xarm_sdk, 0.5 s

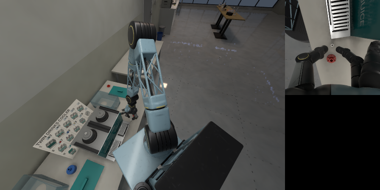R 423 -25 78, -6 20 -98, 91 41 3, 24, tips 0 -26 175, 30 118 163, 0 21 177, -30 121 160. Base. Camera 0 156 993, 49 -39 -78, -62 -79 0
arm.set_servo_cartesian([423.2, -25.4, 77.8, 178.3, -11.8, 114.3])
arm.set_gripper_position(132)
arm.move_thumb(0.0, -26.2, 175.4)
arm.move_index(30.3, 118.0, 162.7)
arm.move_middle(0.0, 20.9, 177.2)
arm.move_ring(-30.3, 121.2, 160.1)
base.move(0.0, 0.0, 0.0)

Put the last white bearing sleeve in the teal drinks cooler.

arm.set_servo_cartesian([422.9, -23.7, 31.2, 178.3, -11.8, 114.3])
arm.set_gripper_position(159)
arm.move_thumb(0.0, -27.5, 176.5)
arm.move_index(30.3, 124.6, 156.4)
arm.move_middle(0.0, 25.1, 178.4)
arm.move_ring(-30.3, 125.0, 156.7)
